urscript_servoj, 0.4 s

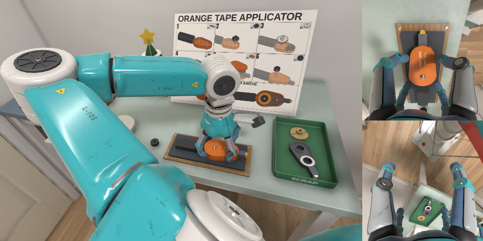R joints 108 21 -68 107 106 -90 19, 286 43 152, 0 0 -100, 0 100 0, 126, tips 0 -73 123, 72 0 123, 0 72 123, -72 0 123. L joints 40 101 -42 131 -85 77 -74, 323 407 38, 0 -1 -100, -47 -88 1, 73, tips 0 43 123, 43 0 123, 0 -43 123, -43 0 123. Torso joints 352. Camera 17 249 465, 55 49 -68, 57 -81 -12
servoj([1.8924, 0.3724, -1.1952, 1.8680, 1.8493, -1.5719, 0.3327]) # right
rq_move(0) # right
set_thumb([0.000, -0.073, 0.123]) # right
set_index([0.072, 0.000, 0.123]) # right
set_middle([0.000, 0.072, 0.123]) # right
set_ring([-0.072, 0.000, 0.123]) # right
servoj([0.6915, 1.7643, -0.7302, 2.2799, -1.4774, 1.3367, -1.2941]) # left
rq_move(108) # left
set_thumb([0.000, 0.043, 0.123]) # left
set_index([0.043, 0.000, 0.123]) # left
set_middle([0.000, -0.043, 0.123]) # left
set_ring([-0.043, 0.000, 0.123]) # left
set_torso([0.352])

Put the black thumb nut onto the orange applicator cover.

servoj([0.6853, 1.8963, -0.7054, 2.2599, -1.3603, 1.3027, -1.3042]) # left
rq_move(141) # left
set_thumb([0.000, 0.034, 0.123]) # left
set_index([0.033, 0.000, 0.123]) # left
set_middle([0.000, -0.033, 0.123]) # left
set_ring([-0.033, 0.000, 0.123]) # left
